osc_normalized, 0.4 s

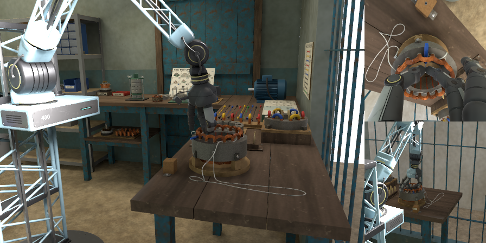R 708 185 135, 8 15 -99, -66 75 6, 0, tips 0 -12 175, 30 95 176, 0 10 177, -30 95 176. Base. Camera 1075 -780 406, -42 88 -22, 90 43 -3

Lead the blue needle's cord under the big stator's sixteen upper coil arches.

[-0.043, -0.039, 0.006, 0.045, -0.058, -0.002, 1.00, 0.000, -0.040, 0.015, 0.000, 0.000, 0.000, 0.000, 0.057, 0.023, 0.000, 0.000, 0.000, 0.000, 0.000, 0.000]
